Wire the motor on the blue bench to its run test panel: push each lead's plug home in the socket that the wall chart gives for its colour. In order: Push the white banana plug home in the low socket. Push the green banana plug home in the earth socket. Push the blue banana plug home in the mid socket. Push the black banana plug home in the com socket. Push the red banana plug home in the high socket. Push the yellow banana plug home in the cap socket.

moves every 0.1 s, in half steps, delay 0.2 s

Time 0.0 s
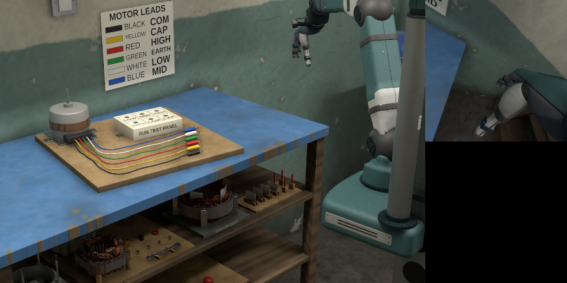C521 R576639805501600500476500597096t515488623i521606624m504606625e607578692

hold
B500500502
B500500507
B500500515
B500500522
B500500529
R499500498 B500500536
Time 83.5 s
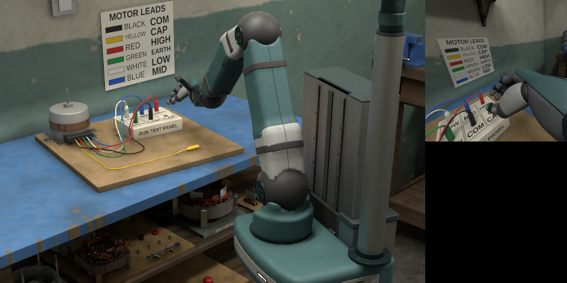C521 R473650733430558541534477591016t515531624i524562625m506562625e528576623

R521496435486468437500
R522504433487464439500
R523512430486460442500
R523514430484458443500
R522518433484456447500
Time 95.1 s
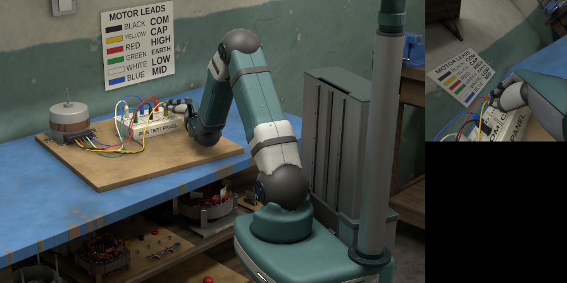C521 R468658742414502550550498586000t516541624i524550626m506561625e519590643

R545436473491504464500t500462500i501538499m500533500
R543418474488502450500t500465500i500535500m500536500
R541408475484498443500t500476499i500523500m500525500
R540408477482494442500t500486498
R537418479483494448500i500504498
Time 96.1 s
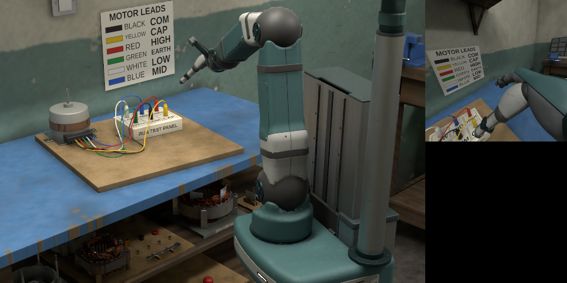C521 R488628730435564541540483590096t515488623i524602626m507606626e537570604

hold
hold
hold
hold
hold
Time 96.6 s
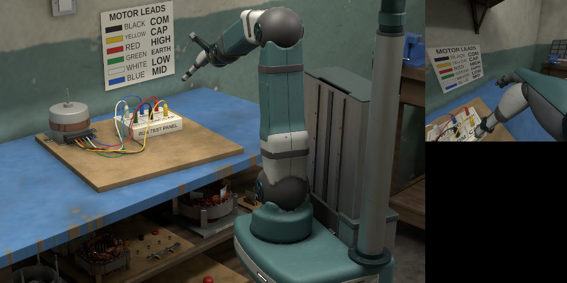C521 R489626730437567540539483590096t515487623i524601626m507606626e537570603

hold
hold
hold
hold
hold
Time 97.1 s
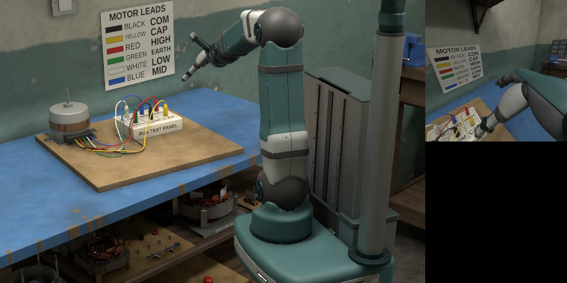C521 R489626730437567540539483590096t515487623i524601626m507606626e537570603

done
